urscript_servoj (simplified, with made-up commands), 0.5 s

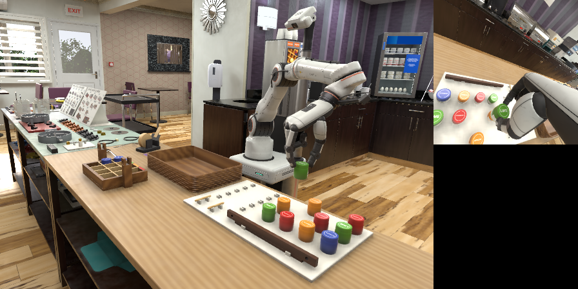R joints -60 35 60 -70 107 62, 509 505 974, -1 1 -100, 83 -56 -1, 21, tips 21 37 176, 22 95 178, 9 64 89, -14 61 80, -31 60 72. Torso joints 374. Base. Camera 1314 938 1248, -68 -69 -25, -72 70 3
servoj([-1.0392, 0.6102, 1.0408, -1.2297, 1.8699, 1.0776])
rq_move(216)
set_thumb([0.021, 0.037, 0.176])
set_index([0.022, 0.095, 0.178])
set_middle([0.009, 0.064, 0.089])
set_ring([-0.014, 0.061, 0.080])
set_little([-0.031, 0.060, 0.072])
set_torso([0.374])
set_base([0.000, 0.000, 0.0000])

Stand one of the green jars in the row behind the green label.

servoj([-0.8313, 0.3811, 1.3706, -1.1358, 1.6172, 1.0948])
rq_move(244)
set_thumb([0.022, 0.050, 0.173])
set_index([0.023, 0.082, 0.175])
set_middle([0.009, 0.064, 0.090])
set_ring([-0.014, 0.062, 0.079])
set_base([0.000, 0.000, -0.0001])
